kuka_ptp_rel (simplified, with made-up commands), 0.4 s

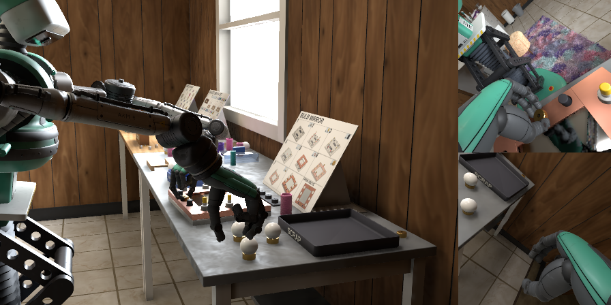R joints 44 103 -48 123 74 -41 31, 446 -384 910, 0 1 -100, 100 7 0, 38, tips 15 21 124, 24 73 126, 6 74 125, -10 40 66, -21 39 59. L joints 91 35 -101 68 112 -103 -144, 479 223 814, 1 -1 -100, 100 5 1, 16, tips 25 -31 124, 24 -65 125, 4 -58 125, -9 -40 59, -21 -40 54. Torso joints 227. Base. Camera 189 -1207 1222, 28 94 -19, 96 -29 -1

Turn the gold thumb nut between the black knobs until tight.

R: PTP_REL {A1 -0.65, A2 -3.50, A3 0.74, A4 -4.64, A5 -9.86, A6 -6.78, A7 16.98}
R: GRIP(37.1)
R: SET_thumb({thumb_x -0.1, thumb_y -2.2, thumb_z 0.4})
R: SET_index({index_x 0.0, index_y 1.4, index_z 0.4})
L: PTP_REL {A1 0.90, A2 0.55, A3 0.57, A4 1.06, A5 0.33, A6 -1.02, A7 0.85}
L: GRIP(32.8)
L: SET_thumb({thumb_x -3.4, thumb_y 10.0, thumb_z 0.3})
L: SET_index({index_x -0.1, index_y -9.5, index_z 0.1})
L: SET_middle({middle_x 0.1, middle_y -13.1, middle_z 0.0})
L: SET_ring({ring_x 0.0, ring_y 0.0, ring_z 2.0})
L: SET_little({little_x -0.3, little_y 0.0, little_z 1.9})
